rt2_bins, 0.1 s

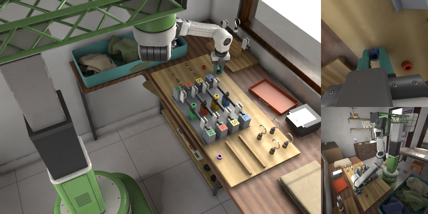R 826 253 33, 0 0 -100, -93 37 0, 22. Base. Camera -27 -802 1223, 28 60 -75, 90 -44 -2

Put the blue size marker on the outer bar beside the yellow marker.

0 124 120 139 128 128 144 255 128 128 128
